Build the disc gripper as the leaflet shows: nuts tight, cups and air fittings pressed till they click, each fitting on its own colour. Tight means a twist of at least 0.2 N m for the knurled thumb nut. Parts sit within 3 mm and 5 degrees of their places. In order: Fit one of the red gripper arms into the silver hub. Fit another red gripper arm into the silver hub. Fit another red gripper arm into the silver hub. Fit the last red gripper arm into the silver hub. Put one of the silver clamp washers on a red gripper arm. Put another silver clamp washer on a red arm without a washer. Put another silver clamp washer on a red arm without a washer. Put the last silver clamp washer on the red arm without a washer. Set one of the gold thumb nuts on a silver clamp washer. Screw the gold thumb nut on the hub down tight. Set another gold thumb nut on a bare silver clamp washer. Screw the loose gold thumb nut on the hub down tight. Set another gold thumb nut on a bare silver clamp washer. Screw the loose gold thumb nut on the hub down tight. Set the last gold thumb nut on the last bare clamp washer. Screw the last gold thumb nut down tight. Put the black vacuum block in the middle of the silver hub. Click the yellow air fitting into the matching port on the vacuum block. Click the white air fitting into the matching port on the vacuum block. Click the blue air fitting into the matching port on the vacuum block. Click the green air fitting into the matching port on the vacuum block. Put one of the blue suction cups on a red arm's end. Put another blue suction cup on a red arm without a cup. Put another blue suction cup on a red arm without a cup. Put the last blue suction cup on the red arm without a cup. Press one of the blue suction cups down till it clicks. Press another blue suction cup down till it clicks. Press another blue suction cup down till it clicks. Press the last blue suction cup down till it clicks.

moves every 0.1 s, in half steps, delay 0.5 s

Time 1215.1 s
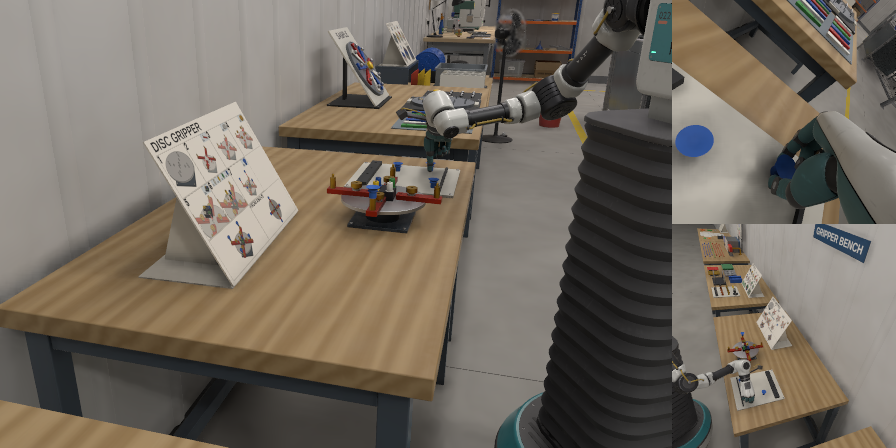C521 R573620683500600500521500598004t515533625i515562626m506543574r490540566l478539559e650563655

R501480498m500500497r500500497
R502474497t501510497i501490497m500500497r500500497l500500498
R501470498m500500497r500500497l500500498
R501470498
R501478498m500500497r500501497l500501498
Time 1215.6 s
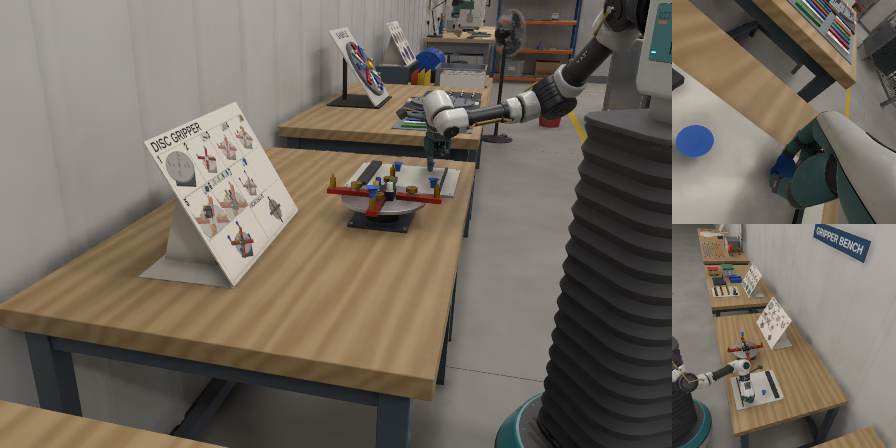C521 R573619683500600500521500598001t515535624i516560625m506543572r490540564l479539558e649563655

R499488497
Rm500500497l500501498
Rm500500497r499501498l500501498
hold
R498484492498498499500
